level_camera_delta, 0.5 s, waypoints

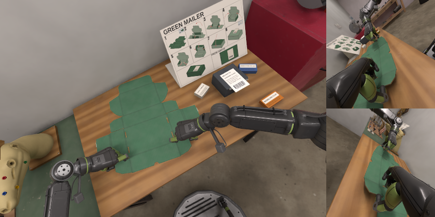R -28 689 193, -17 99 -2, -98 -17 -13, 29, tips 16 17 106, 16 78 108, 6 43 74, -10 40 66, -21 39 59. L -306 690 106, 14 99 7, -88 16 -45, 29, tips 16 -17 106, 16 -78 108, 6 -44 74, -10 -40 66, -21 -39 59. Base. Camera 729, -15 88 46, 99 17 0

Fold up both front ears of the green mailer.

R493503496499500501497t499503499i500500500m500500500r499500500l500500500 L509505502500501498497t500497499i500500500m500500500r500500500l500500500 B500500500
